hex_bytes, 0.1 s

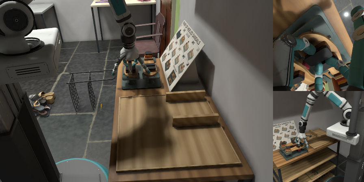R -56 550 1023, 0 99 17, -3 -17 98, 30, tips 0 -23 132, 94 -30 143, 14 19 132, -13 19 133, -98 -32 142. Base. Camera 1442, -2 56 83, 100 4 0

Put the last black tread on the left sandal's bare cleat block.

800800800800800800C348007EF80080080080080E803800800800800800800800800800800
